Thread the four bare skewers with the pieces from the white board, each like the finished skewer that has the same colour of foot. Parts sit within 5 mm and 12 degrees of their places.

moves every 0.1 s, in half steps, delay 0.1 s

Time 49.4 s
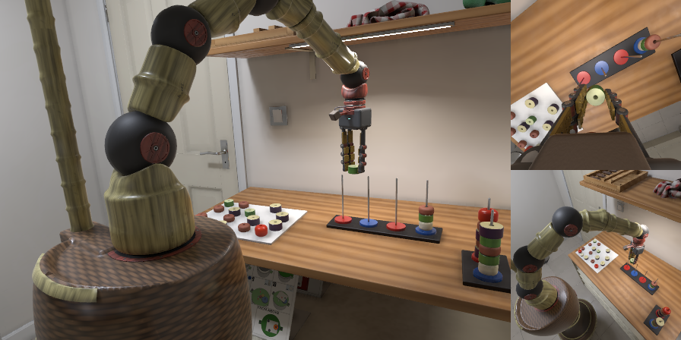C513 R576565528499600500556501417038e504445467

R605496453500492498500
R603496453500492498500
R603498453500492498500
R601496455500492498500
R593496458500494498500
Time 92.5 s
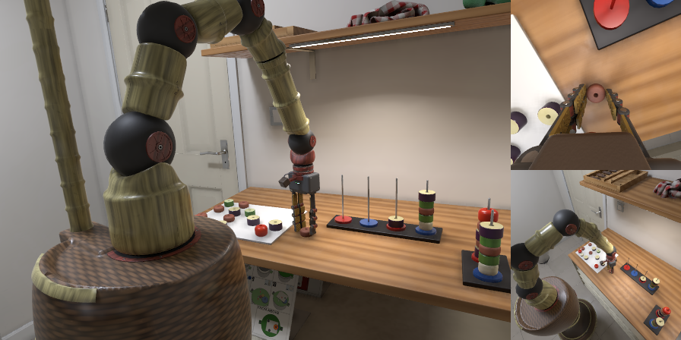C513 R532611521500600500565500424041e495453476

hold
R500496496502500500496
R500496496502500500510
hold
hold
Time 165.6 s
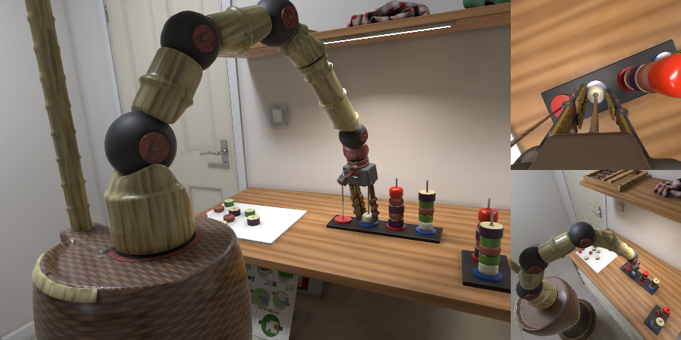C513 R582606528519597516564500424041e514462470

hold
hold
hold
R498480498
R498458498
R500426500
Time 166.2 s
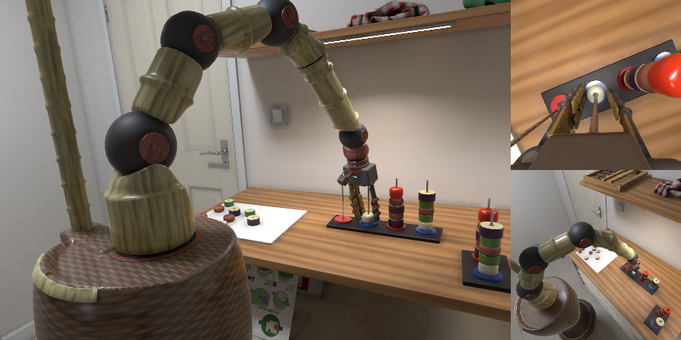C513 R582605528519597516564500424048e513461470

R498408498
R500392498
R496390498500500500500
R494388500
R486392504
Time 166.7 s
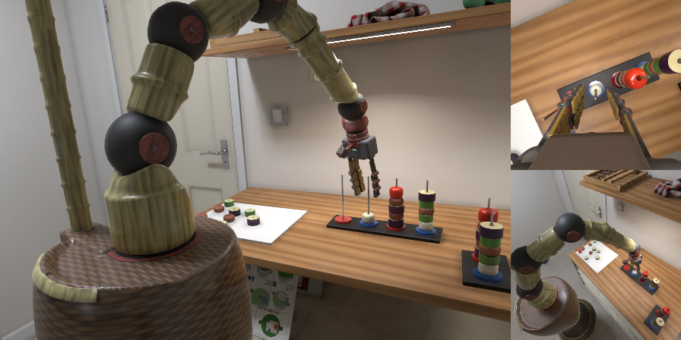C513 R582582528520597517564500424048e506448464

R458418515498504502500
R427448528498508504500
R407484536496510506500
R401508541496510506500
R399526541496512508500
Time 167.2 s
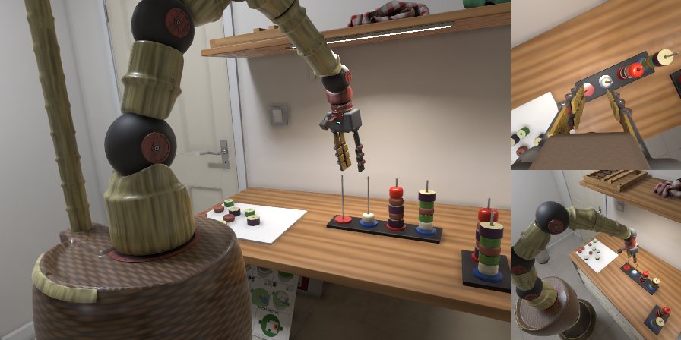C513 R570565534519597515561500421048e494438462

R401528539498512508500
R403530534498512508500
R405528534496512508500
R403530534496514508500
R403532536496514508500
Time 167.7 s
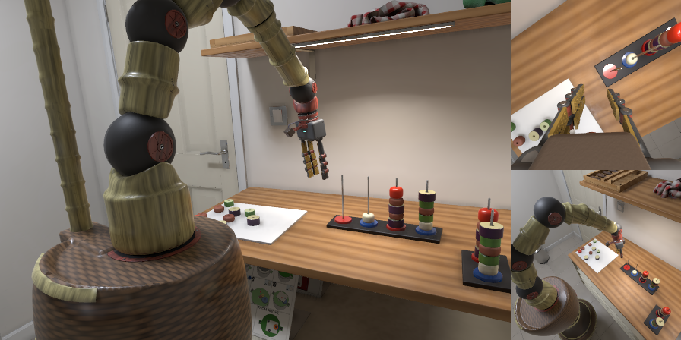C513 R544573545514599509552501414048e486439470

R405532536498514510500
R405532536498514510500
R405532534498512510500
R405532534496512508500
R405530536496512508500
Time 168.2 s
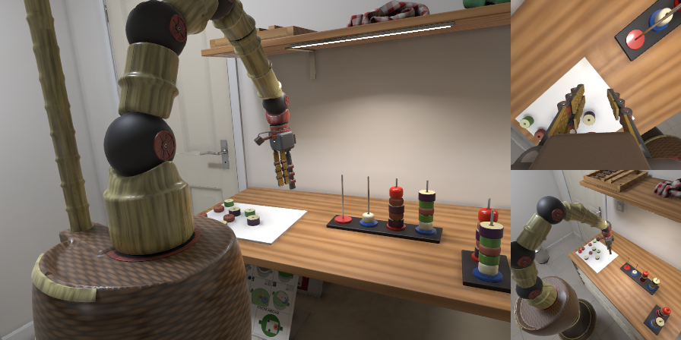C513 R518582555508600505540501408048e478443480

R403532536498512508500
R405534534498512508500
R411540532498512508500
R425544528498508506500
R441546524500506504500
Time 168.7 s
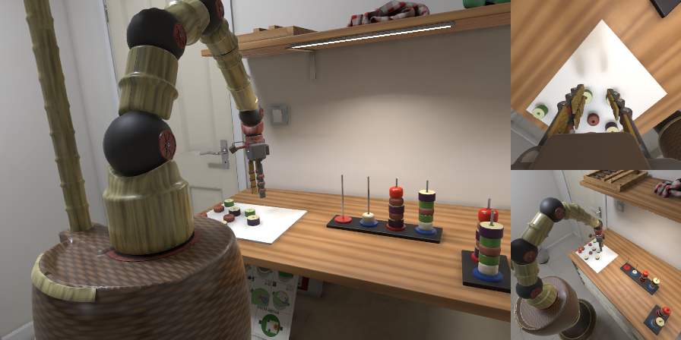C513 R493592566502600500529500404048e469450491

R462540511502504504500
R482532502
R496514498502502502500
hold
hold
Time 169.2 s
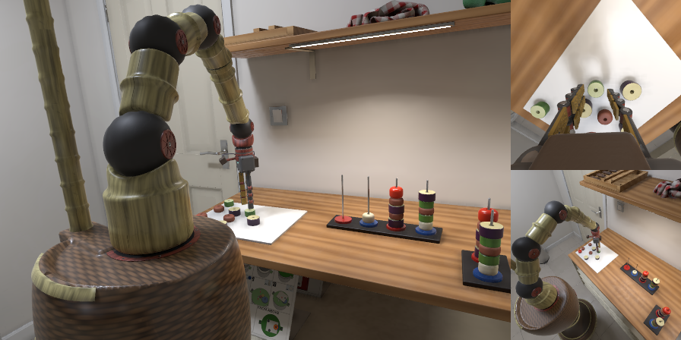C513 R484602569500600500526500403048e467457497

hold
hold
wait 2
R502496496
hold
hold
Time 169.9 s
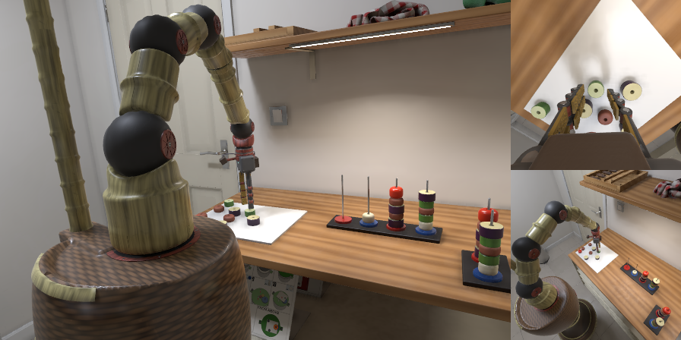C513 R485602569500600500526500403048e467457497

hold
R500514498
R500530498500498500492
R500538496
R502530498500500500500
R502516496
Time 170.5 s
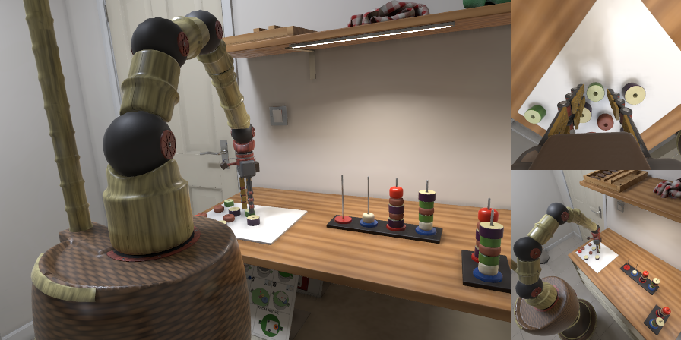C513 R485608569500600500526500404048e467461499

R500502498
hold
hold
hold
hold
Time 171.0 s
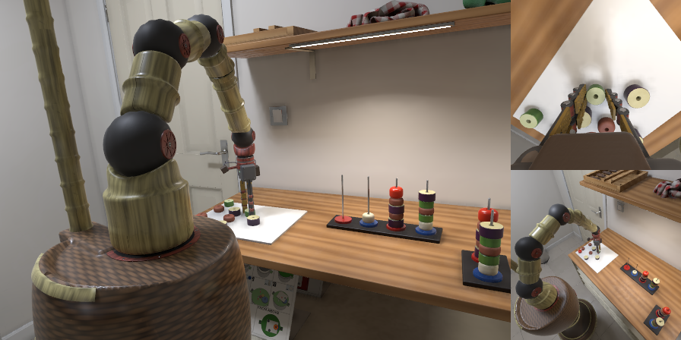C513 R485610569500600500526500403040e468462500

hold
R500496496500500500497
hold
hold
hold
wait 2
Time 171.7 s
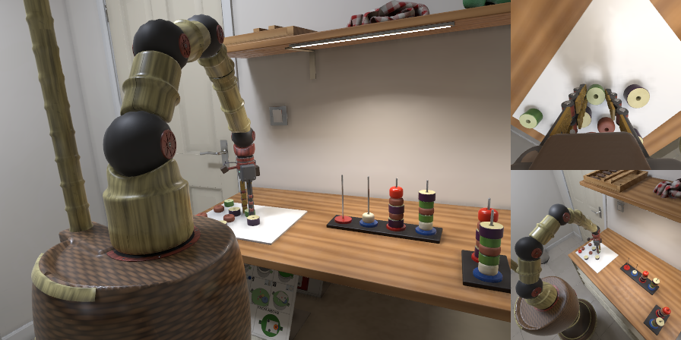C513 R485610569500600500526500403038e468462500

hold
R502478498
R506456496
R526432489502498500500
R547420479500496500500
R567420470500494500500
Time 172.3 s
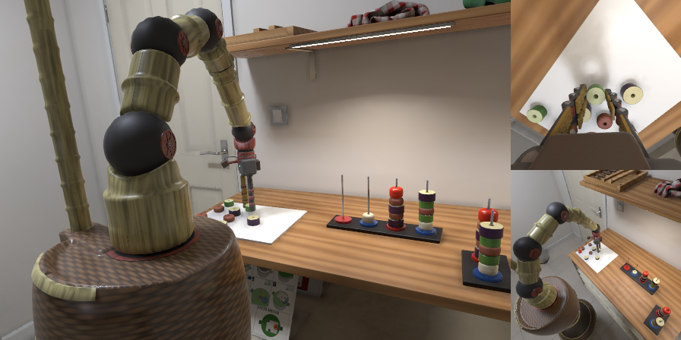C513 R487603569500600500527500404038e468457497

R581428466500490500500
R587436462498488500500
R591438462498488500500
R591438464500488500500
R591440462500486498500
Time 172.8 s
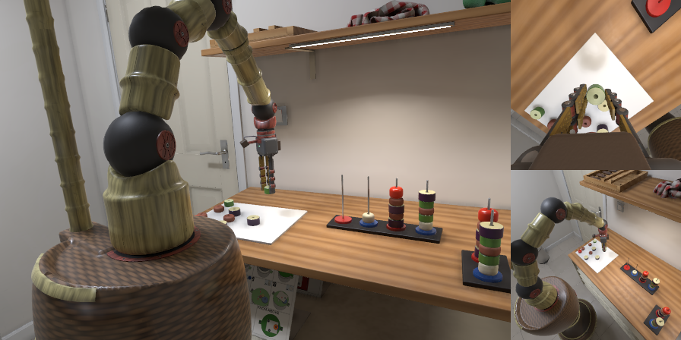C513 R507585560499600500535500406038e476447485

R593442460498486498500
R593448460498486498500
R597452462500486500500
R599458459500486500500
R601466457498486498500
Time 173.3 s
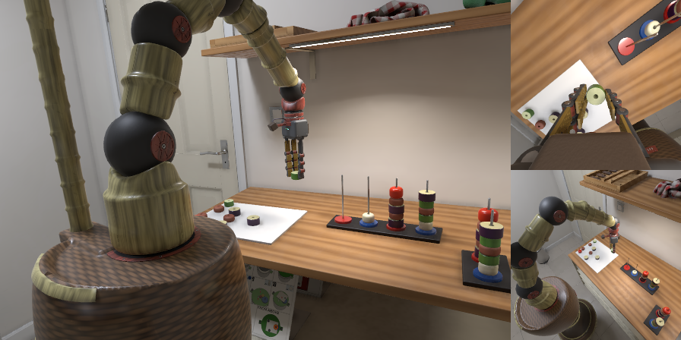C513 R531571550499600501547501411038e485442476

R601472457498486498500
R603480457500486498500
R603484457500486498500
R603490455500488498500
R603494455500488498500
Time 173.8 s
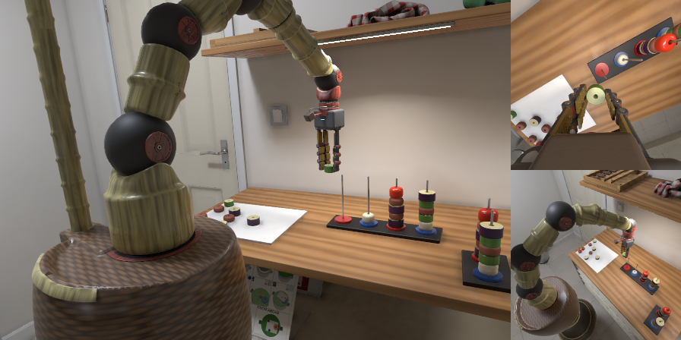C513 R558565539499600500558500418038e497443471

R595498460500490500500
R581496466500492498500
R559498474
R538496483500498498500
R518494492
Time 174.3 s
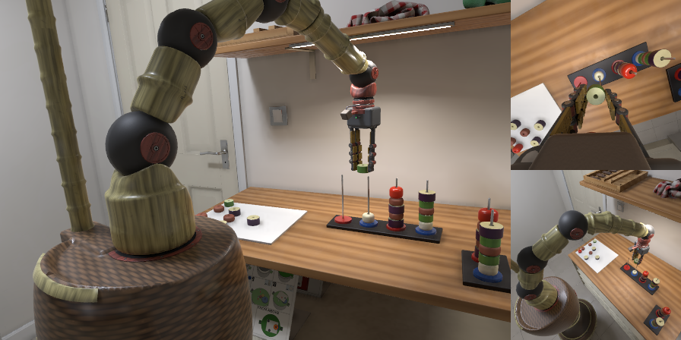C513 R581565530499600500564501423038e509449468

hold
hold
hold
hold
hold
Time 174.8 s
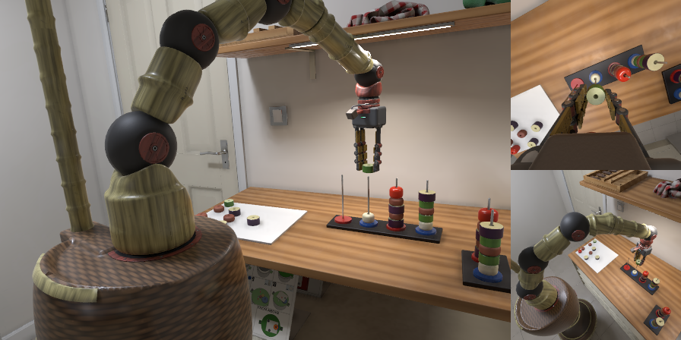C513 R584565529500600500564500423038e510450467

R496496500
hold
hold
hold
R496508498
R496520498
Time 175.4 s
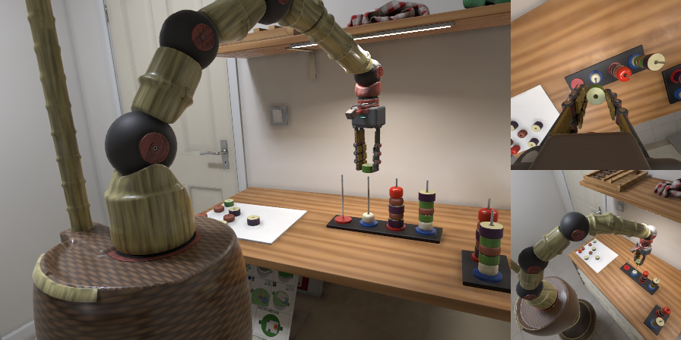C513 R584565529500600500564500423038e510450467

R496528498
R498532498
R498546498
R496566498
R496582498
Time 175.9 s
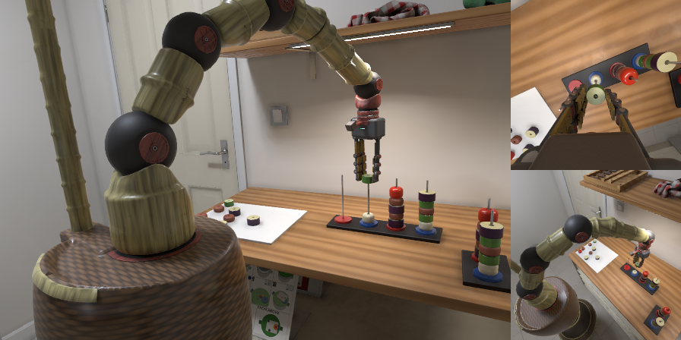C513 R583575529500600500564500423038e512453469

R498586500
R498580500
R498570498
R498550498
R498532498
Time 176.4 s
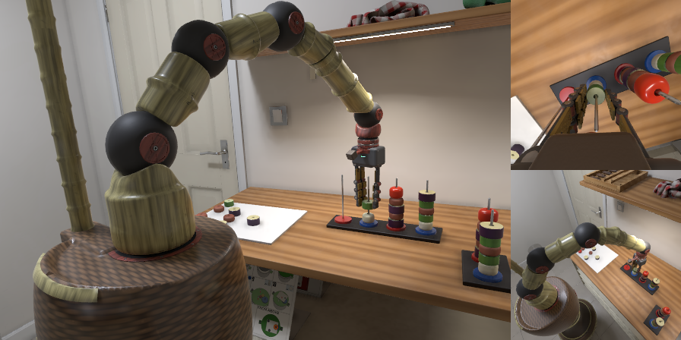C513 R583597529500600500564500423038e517464473

R498514498
R496506498500500500512
hold
hold
hold
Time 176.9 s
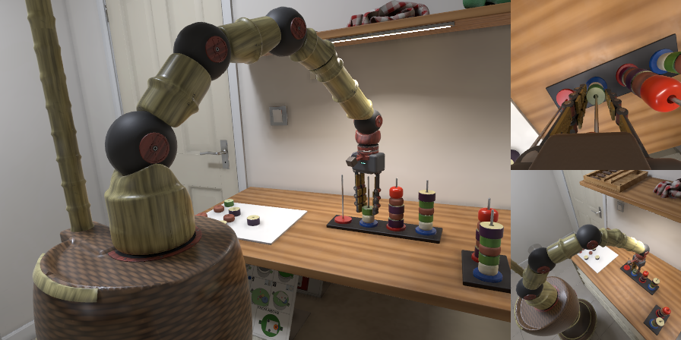C513 R583600529500600500564500423038e518467474

hold
hold
hold
hold
hold
R500478498
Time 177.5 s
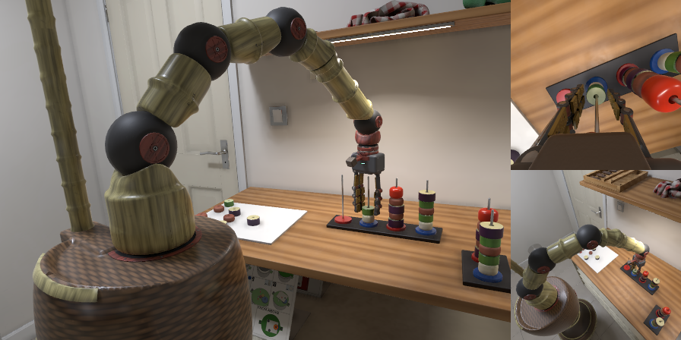C513 R583601529500600500564500423050e518467474

R500458498
R498426500
R496406498
R498390498
R496390498
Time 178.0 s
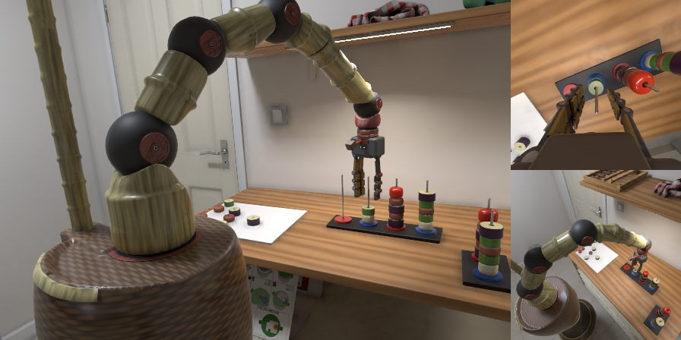C513 R583585529500600500564500423050e515460472

R486392502
R470400507
R438432514500498500500
R408468518
R393500523
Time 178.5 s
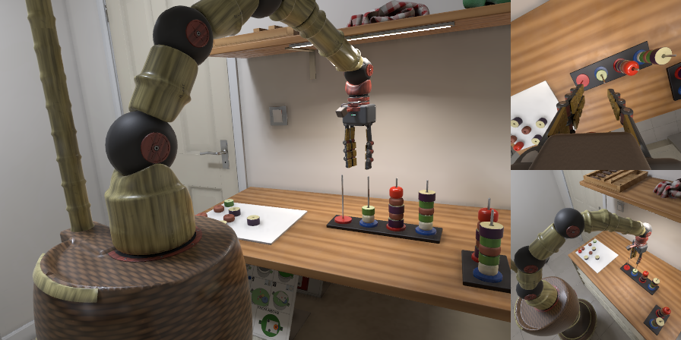C513 R574562531500600501565500424050e505446467

R395512525498498500500
R397524525
R399526523500498502500
R398528521502498502500
R398528521502496502500
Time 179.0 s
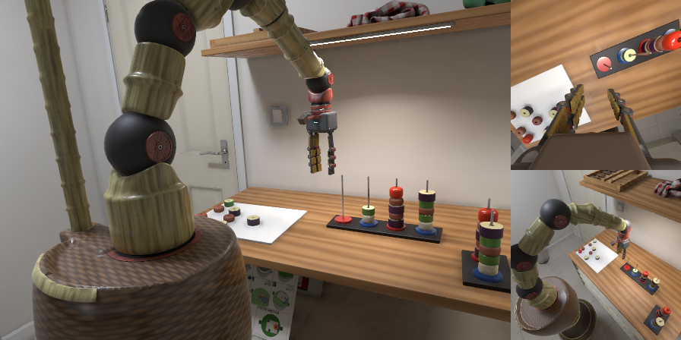C513 R547568538501600500566499425050e492440469

R396530521
R398530521500498502500
R398530521500498502500
R400530521
R400530521502496502500
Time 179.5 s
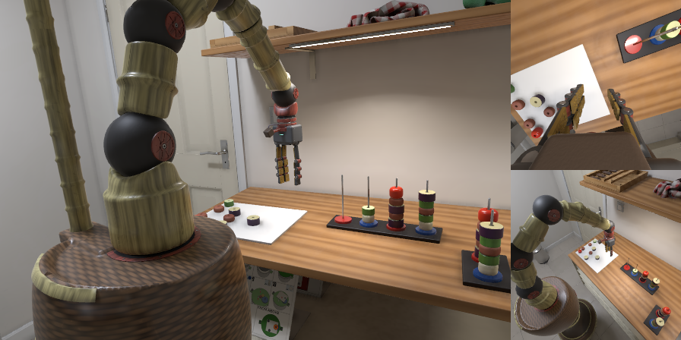C513 R520576545500600499568499426050e481439474

R400530521
R398530521
R398530521500498502500
R398530521
R400530521500498502500
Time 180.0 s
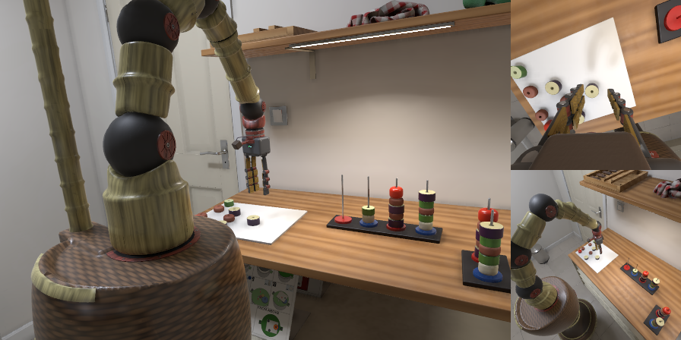C513 R493585552500600500569499428050e470441480

R402534520502498502500
R404538520502498502500
R418542516
R436544514502498500500
R460540507
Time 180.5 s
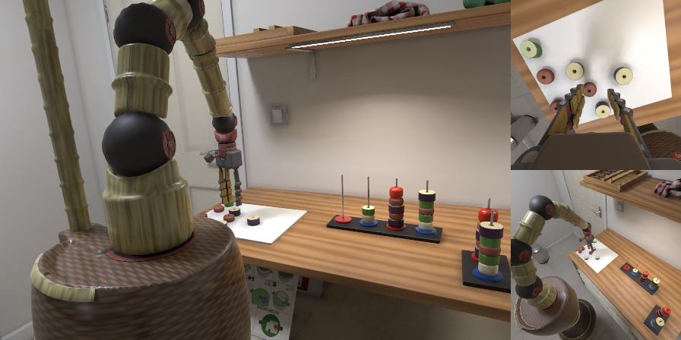C513 R469596558500600500570499429050e459447488

R482532500
R496514498
R500502498500500502500
hold
hold
